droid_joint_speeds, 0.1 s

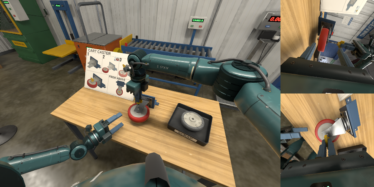R joints 91 -1 -95 64 -87 86 4, 503 61 162, 0 0 -100, 87 -49 0, 7. L joints 13 59 -63 111 74 27 -120, 424 146 77, 77 -64 -4, 3 -2 100, 73. Torso joints 466. Base. Head 6 42. Camera 113 9 551, 74 8 -67, 11 -99 0

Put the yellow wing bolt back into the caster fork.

[-0.02, 0.00, -0.01, 0.00, -0.01, -0.02, 0.00, 1.00, 0.02, 0.77, 0.01, 0.27, -0.31, 0.25, 0.74, 0.31, 0.000, 0.000, 0.000, 0.00, 0.00, 0.00]
